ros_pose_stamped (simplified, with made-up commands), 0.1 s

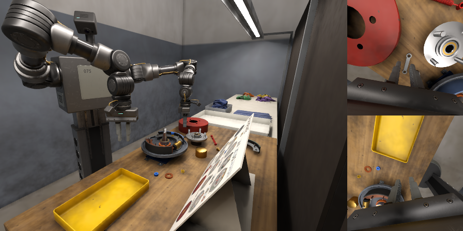R 475 -71 157, -1 0 -100, -70 -72 1, 22. L 395 396 84, 0 -1 -100, 68 -73 0, 24. Base. Camera 1037 -368 425, -67 69 -27, 71 70 2
right_pose: {position: {x: 0.4750, y: -0.0710, z: 0.1569}, orientation: {x: 0.927, y: -0.375, z: -0.002, w: 0.004}}
right_gripper: {position: 0.0223}
left_pose: {position: {x: 0.3949, y: 0.3957, z: 0.0841}, orientation: {x: 0.931, y: 0.364, z: -0.001, w: 0.002}}
left_gripper: {position: 0.0238}
base: {forward: 0.0000, left: 0.0000, turn_left: 0.000}

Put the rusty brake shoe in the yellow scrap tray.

right_pose: {position: {x: 0.4736, y: -0.0135, z: 0.1432}, orientation: {x: 0.977, y: -0.213, z: 0.002, w: 0.002}}
left_pose: {position: {x: 0.4081, y: 0.4297, z: 0.1244}, orientation: {x: 0.931, y: 0.364, z: -0.003, w: 0.001}}
